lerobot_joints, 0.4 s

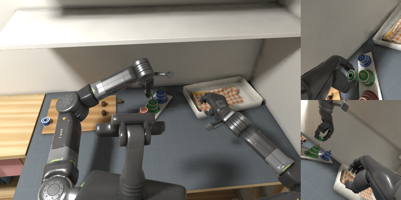R joints 99 67 -71 116 -126 33 -142, 627 -198 106, 54 30 -79, 69 38 61, 30, tips 15 24 124, 21 69 125, 4 69 125, -13 70 122, -28 72 109. L joints 117 18 -73 79 61 -95 62, 663 62 119, -1 0 -100, -99 -12 1, 28, tips 14 -24 125, 24 -66 126, 6 -68 125, -10 -43 56, -22 -41 51. Torso joints 99. Base. Camera -198 -105 855, 73 14 -67, 19 -98 1
{"right_j1.pos": 99.5, "right_j2.pos": 66.8, "right_j3.pos": -71.3, "right_j4.pos": 115.9, "right_j5.pos": -125.7, "right_j6.pos": 33.0, "right_j7.pos": -141.8, "right_grip.pos": 32, "right_thumb_x.pos": 15.0, "right_thumb_y.pos": 24.1, "right_thumb_z.pos": 124.2, "right_index_x.pos": 21.2, "right_index_y.pos": 69.5, "right_index_z.pos": 125.4, "right_middle_x.pos": 3.9, "right_middle_y.pos": 69.5, "right_middle_z.pos": 124.9, "right_ring_x.pos": -12.5, "right_ring_y.pos": 70.2, "right_ring_z.pos": 122.0, "right_little_x.pos": -27.9, "right_little_y.pos": 71.6, "right_little_z.pos": 109.4, "left_j1.pos": 116.8, "left_j2.pos": 18.4, "left_j3.pos": -73.2, "left_j4.pos": 79.2, "left_j5.pos": 60.8, "left_j6.pos": -95.2, "left_j7.pos": 61.6, "left_grip.pos": 29, "left_thumb_x.pos": 13.8, "left_thumb_y.pos": -23.6, "left_thumb_z.pos": 124.5, "left_index_x.pos": 23.7, "left_index_y.pos": -66.0, "left_index_z.pos": 125.8, "left_middle_x.pos": 5.5, "left_middle_y.pos": -67.6, "left_middle_z.pos": 125.1, "left_ring_x.pos": -10.3, "left_ring_y.pos": -43.2, "left_ring_z.pos": 55.8, "left_little_x.pos": -22.1, "left_little_y.pos": -41.5, "left_little_z.pos": 50.8, "t1.pos": 98.8, "forward.pos": 0.0, "left.pos": 0.0, "turn_left.pos": 0.0}

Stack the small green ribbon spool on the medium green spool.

{"right_j1.pos": 99.5, "right_j2.pos": 66.8, "right_j3.pos": -71.3, "right_j4.pos": 116.0, "right_j5.pos": -125.7, "right_j6.pos": 33.0, "right_j7.pos": -141.8, "right_grip.pos": 31, "right_thumb_x.pos": 15.0, "right_thumb_y.pos": 24.2, "right_thumb_z.pos": 124.2, "right_index_x.pos": 21.3, "right_index_y.pos": 70.1, "right_index_z.pos": 125.4, "right_middle_x.pos": 3.9, "right_middle_y.pos": 69.5, "right_middle_z.pos": 124.7, "right_ring_x.pos": -12.6, "right_ring_y.pos": 70.4, "right_ring_z.pos": 122.0, "right_little_x.pos": -27.8, "right_little_y.pos": 71.6, "right_little_z.pos": 109.4, "left_j1.pos": 116.5, "left_j2.pos": 15.1, "left_j3.pos": -73.6, "left_j4.pos": 76.1, "left_j5.pos": 59.5, "left_j6.pos": -94.4, "left_j7.pos": 62.1, "left_grip.pos": 14, "left_thumb_x.pos": 15.6, "left_thumb_y.pos": -41.9, "left_thumb_z.pos": 120.4, "left_index_x.pos": 22.2, "left_index_y.pos": -55.6, "left_index_z.pos": 123.0, "left_middle_x.pos": 5.4, "left_middle_y.pos": -59.4, "left_middle_z.pos": 122.3, "left_ring_x.pos": -10.5, "left_ring_y.pos": -43.4, "left_ring_z.pos": 55.7, "left_little_x.pos": -21.4, "left_little_y.pos": -41.5, "left_little_z.pos": 51.6, "t1.pos": 98.9, "forward.pos": 0.0, "left.pos": 0.0, "turn_left.pos": 0.0}
